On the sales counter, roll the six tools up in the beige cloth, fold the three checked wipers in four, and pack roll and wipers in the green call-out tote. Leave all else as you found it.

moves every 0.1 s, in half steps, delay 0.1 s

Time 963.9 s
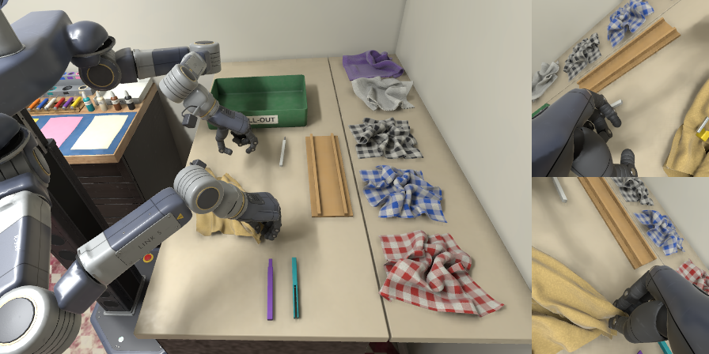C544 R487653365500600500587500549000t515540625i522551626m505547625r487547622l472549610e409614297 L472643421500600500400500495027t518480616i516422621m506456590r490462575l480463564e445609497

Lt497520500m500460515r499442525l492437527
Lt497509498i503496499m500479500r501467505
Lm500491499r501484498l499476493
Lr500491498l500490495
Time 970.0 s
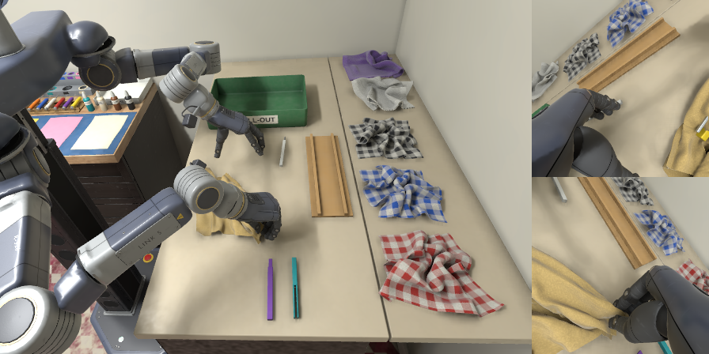C544 R487653365500600500587500549000t515541625i522552626m505547626r487547622l472549610e409614297 L472643421500600500400500495096t516512623i521394624m504394625r488393622l472395602e445609497

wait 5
Lt499499500i500501500m500502500r500501500l500501501
L496500498t499490501i500510501m500510500r500510500l500508504
L494502496500498500500t500487501i500513501m500512500r500512500l500509505
L492502496502496500500t500485501i500514500m500512500r500511500
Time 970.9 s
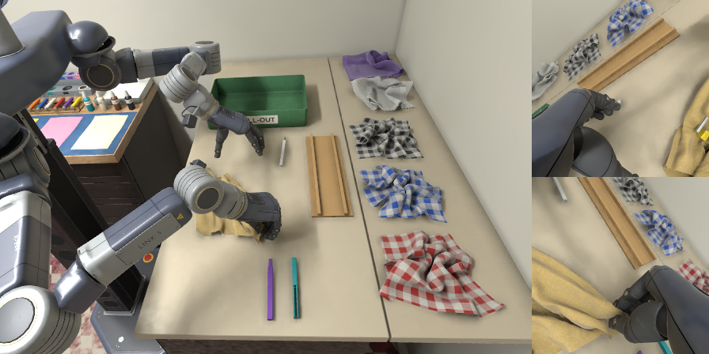C544 R487653365500600500587500549000t515541625i522552626m505547626r487547622l472549610e409614297 L472643421500600500400500495096t515510624i521398625m504397625r488396622l472397603e445609497

L492502496t500487500i500512500m500512500r500511500l500506503
L492504494502496500500t500487500i500512500m500512500r500511500l501509503
L490504494t500487500i500513500m500512500r500511500l501511502e506488488
L490504494502496500500t500488500i500512500m500512500r500511500l500511501e506482488
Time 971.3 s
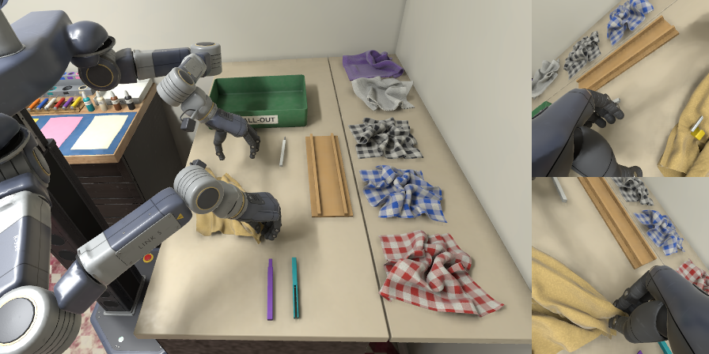C544 R487653365500600500587500549000t515541625i522552626m505547626r487547622l472549610e409614297 L470644420500600501400500492060t515490624i521417625m504415625r488413622l472410609e447608494

L490502494502496500500t500490500i500512500m500512500r500512500l500512500e507484486
L490504494500496500500t500491500i500505500m500511500r500512500l500512500e506480492
L490504494500496500500t500498500i500505500m500505500r500505500l500505500e506478492
L490502494502496500500t500498500i500502500m500503500r500504500l500505500e506480488
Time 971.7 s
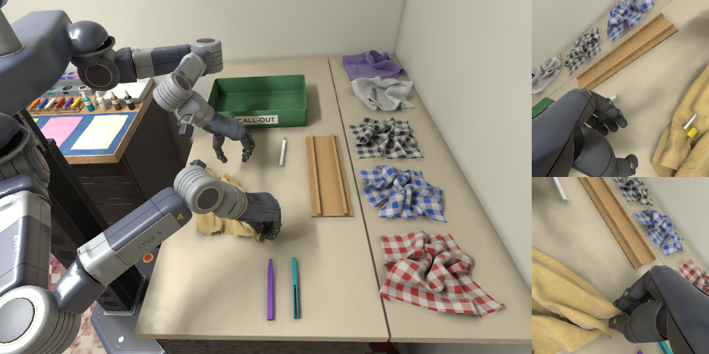C544 R487653365500600500587500549000t515541625i522552626m505547626r487547622l472549610e409615297 L469646418500600502401500489034t515478624i521429625m504429625r488427622l473425609e448603491

L490504494502496500500t500499500e505486484
L490504494502496500500t501488497i500506498m500504499e505486484
L490504494502496500500t500497500i500502500m500501500e506482488
L490504494500496500500t501489498i500506499m500503499e507480486
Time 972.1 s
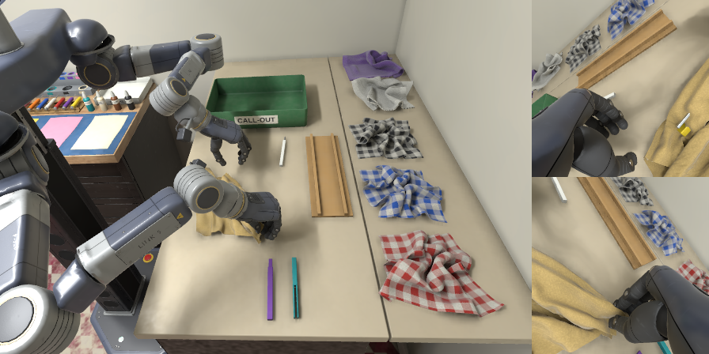C544 R487653365500600500587500549000t515541625i522552626m505547626r487547622l472549610e409614297 L467646416500600503401500486029t515476624i521432625m504431625r488429622l472428609e449601489

L492502494500496500500t499505501i500497501m500499500e505482486
L490502494502496500500e505484486
L490506494502496500500e505488486
L492506494502496500500e504484488
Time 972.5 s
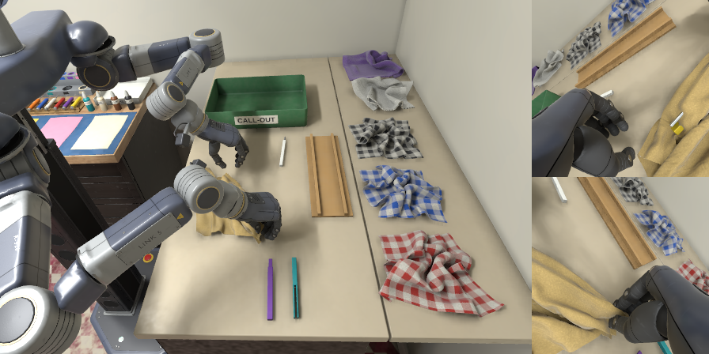C544 R487653365500600500587500549000t515541625i522552626m505547626r487547622l472549610e409614297 L465647415499600504401500483026t515473624i521433625m504432625r488430622l472428609e450597485

L492506494i500499500e502480488
L492508496500498500500e500486488
L494510498e500498490
L496512498
